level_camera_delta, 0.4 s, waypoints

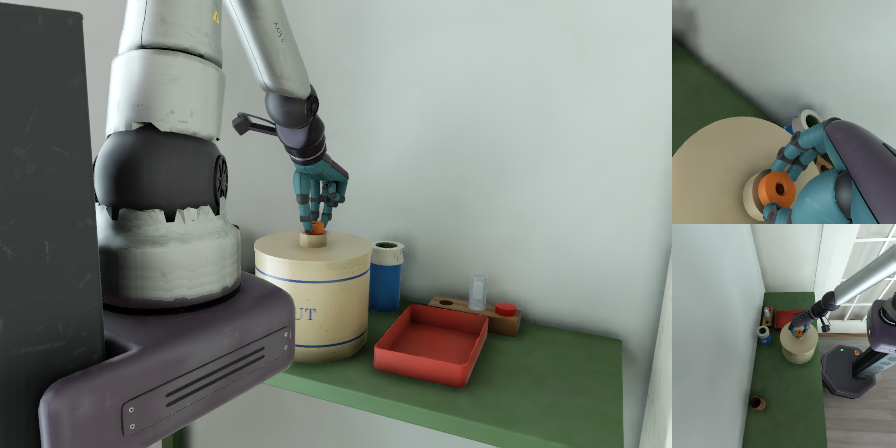R -33 229 982, 1 100 2, 38 -2 93, 27, tips 14 26 124, 24 67 125, 5 69 125, -10 42 56, -22 41 51. Base. Camera 445, 1 23 97, 100 -3 0

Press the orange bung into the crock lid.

R499521497500500500485t504533487i497482495m500483494r500500500l501500500
